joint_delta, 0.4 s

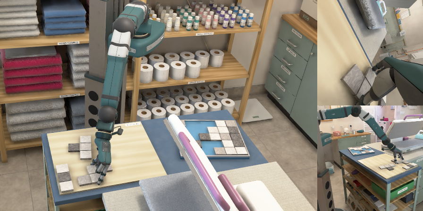R joints 73 73 69 -5 -35, 260 -688 881, -28 -28 -92, 70 -72 1, 63, tips 12 -6 125, 15 100 125, 6 44 65. Torso joints 784. Base. Camera 907 -1768 2099, -30 77 -57, 90 42 10

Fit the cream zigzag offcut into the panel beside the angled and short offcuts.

R516515443598757485t505523503i500476503m500501498
